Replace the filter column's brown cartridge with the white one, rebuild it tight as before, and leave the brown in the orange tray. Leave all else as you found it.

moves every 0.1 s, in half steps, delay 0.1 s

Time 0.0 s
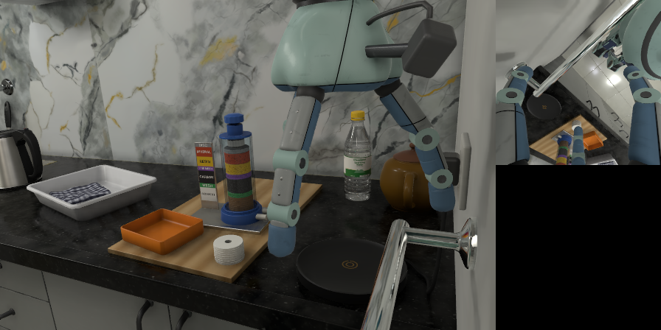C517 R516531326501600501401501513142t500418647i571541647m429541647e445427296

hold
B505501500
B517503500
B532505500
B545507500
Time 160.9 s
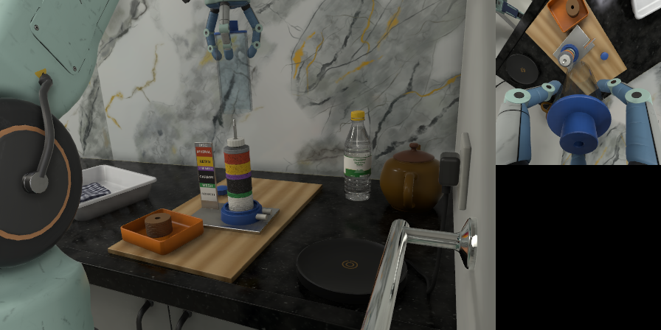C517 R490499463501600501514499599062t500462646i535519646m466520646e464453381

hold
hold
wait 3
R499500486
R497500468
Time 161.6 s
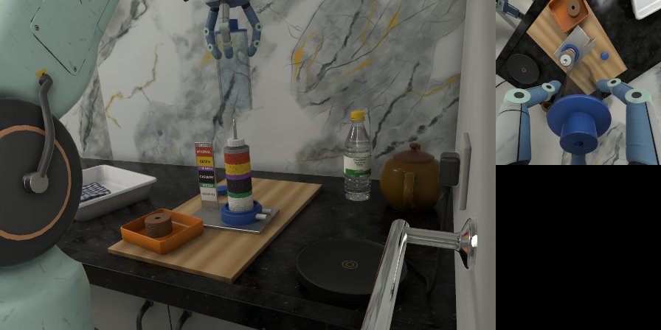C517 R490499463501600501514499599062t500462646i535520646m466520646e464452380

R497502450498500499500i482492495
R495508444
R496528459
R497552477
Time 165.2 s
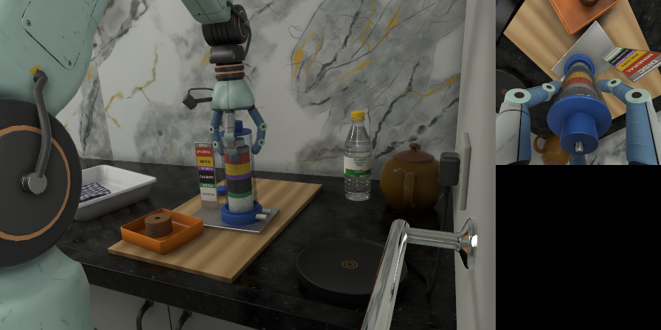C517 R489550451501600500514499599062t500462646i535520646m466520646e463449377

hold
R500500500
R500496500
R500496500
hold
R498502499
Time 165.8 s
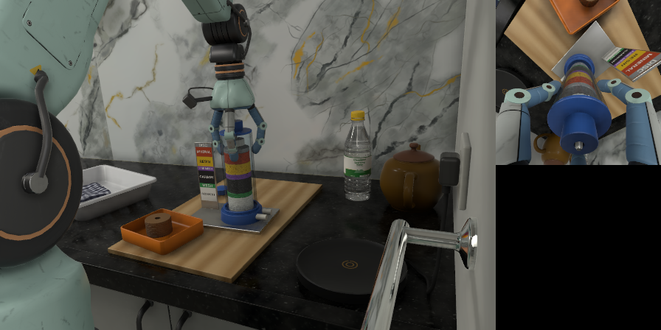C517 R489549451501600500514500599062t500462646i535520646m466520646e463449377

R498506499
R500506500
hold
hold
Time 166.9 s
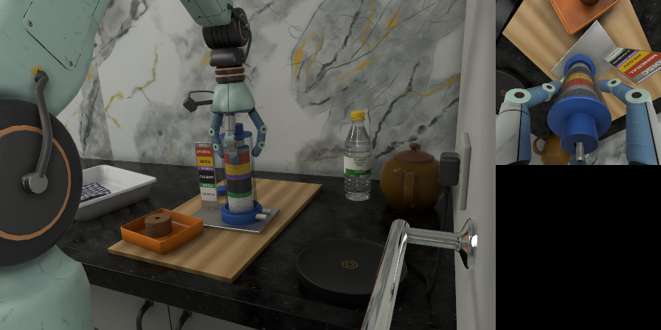C517 R489551451501600500514500599062t500462646i535520646m466520646e463450377

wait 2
Rt500506498i491496498m509495498
Rt500499500i500499500m500499500
R499498502t500497500i502501500m498501500
R500494500t500496500i503502500m497502500
R500484500t500489500i508505500m492505500
R500468500i508505500m492504500
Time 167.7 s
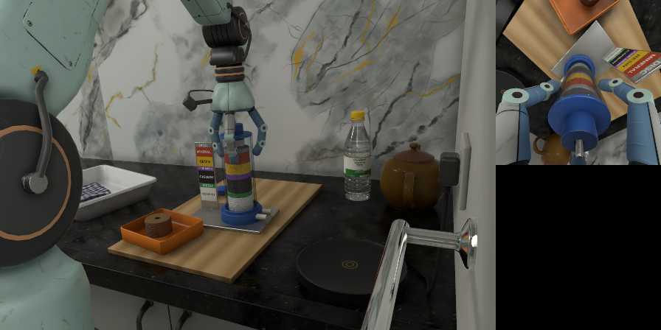C517 R489550451501600500514500599069t500459646i538522646m463522647e463449377

R500446500t500493500i504503500m495502500
R499430502500498500500t500498500
R494438503500492500500
R482454508500484500500
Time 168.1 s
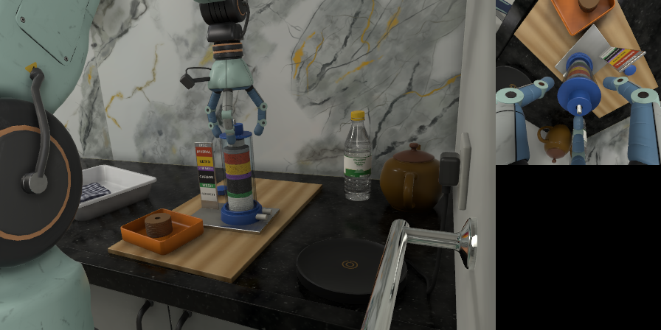C517 R489538451501600500513499599084t500450646i543525646m457525647e462447374

R455476518499472502500
R431490532499460502500
R428500544499454502500
R442504556500452500500
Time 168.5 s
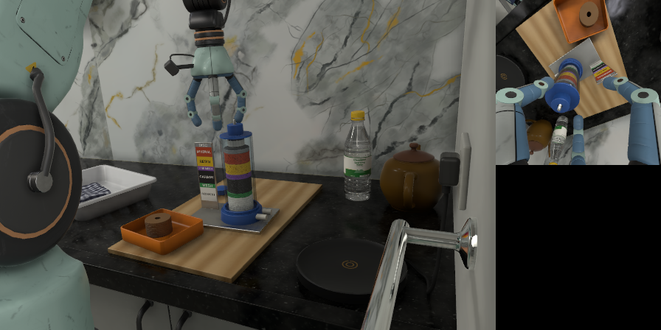C517 R478533456501600500488500599084t500450646i543525646m457525647e459446374

R479506569500454500500
R512512579499452502500
R526532582501448503500
R526556578501446503500
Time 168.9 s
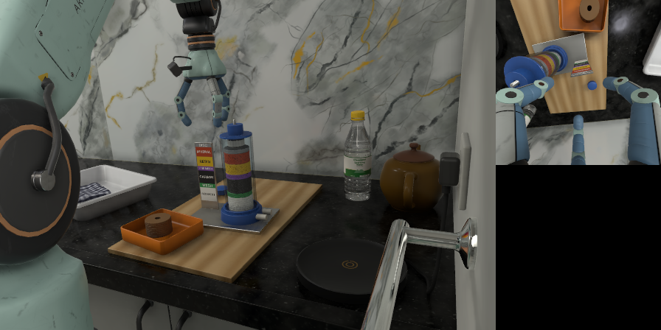C517 R475535471501600499453501588084t500450646i543525646m457525647e458456386

R515578566502444501500
R503592555502444501500
R494600545502442501500
R491602539502442501500
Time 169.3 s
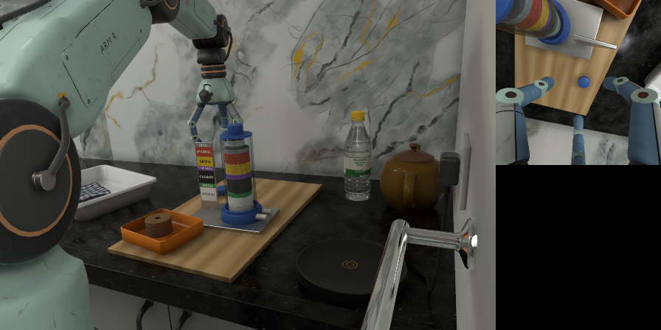C517 R477553485500600499420500560084t500450646i543525646m457525647e461476400

R489598535502444501500
R489590531502448501500
R491566523503462499500
R494544515501476498500
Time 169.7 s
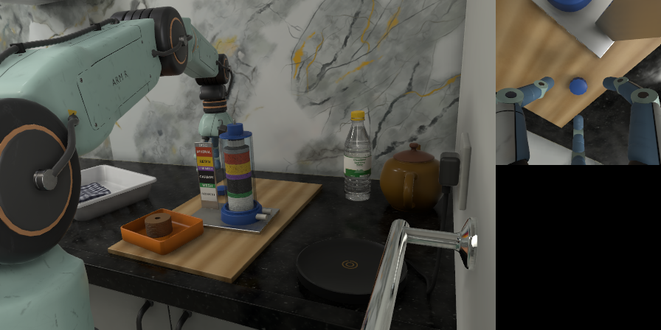C517 R475573492499600499403500524084t500450646i543525646m457525647e461495408

R497522510500488500500
hold
hold
hold
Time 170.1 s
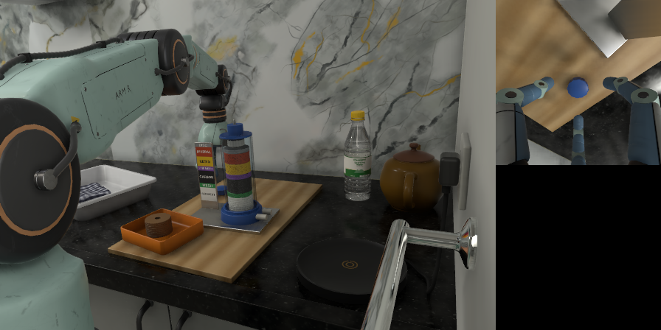C517 R474577494500600499401500516084t500450646i543525646m457525647e461503410

hold
hold
hold
R500514500t500512500i490494500m510494500
R498530499
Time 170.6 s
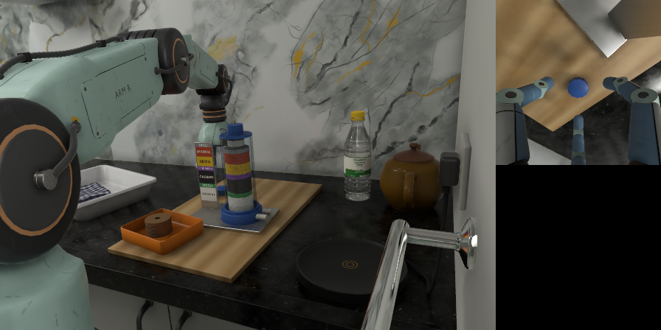C517 R474578494500600500401500516083t500450646i543525646m457525647e461503410

R498536499t500511500i490494500m510494500
R500530500t500505499i493495499m508496499
R501518498t500502500i498498500m502499500
R501506498t500507499i492495498m509495498
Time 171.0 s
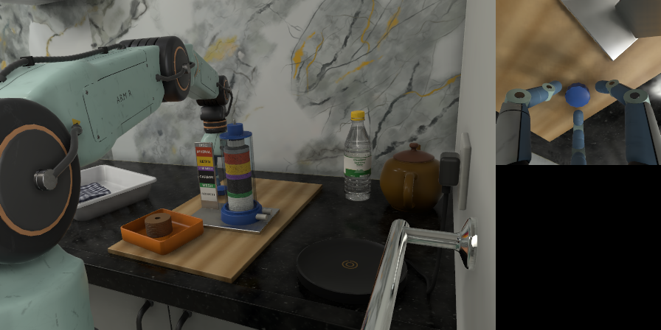C517 R474585494500600499401500516057t500463646i532518646m469518646e461506410

R500500500t500500501i501500500m499500500
Rm498501500
Ri503502501
hold
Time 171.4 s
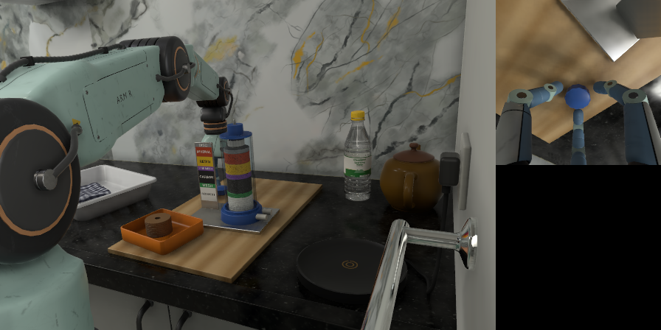C517 R474585494500600499401500516055t500464647i531517646m469518646e461506410

hold
Rt500506499i496498500m504498500
hold
hold
Rt500504500i496498500m504498500
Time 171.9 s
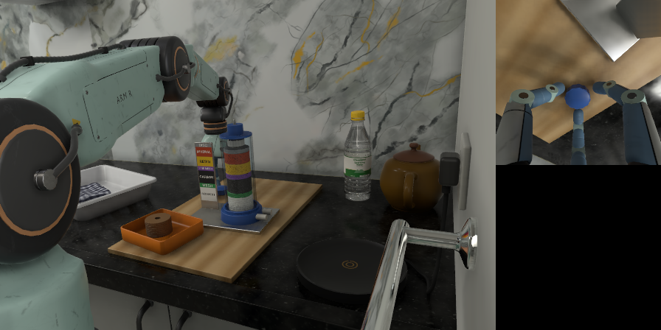C517 R474585494500600500401500516049t500468646i529517646m471517646e461506410

Rt500504500m503498500
Ri497498500m503498500
Rt500504500i497498500m503498500
Rt500504500i497498500m503498500
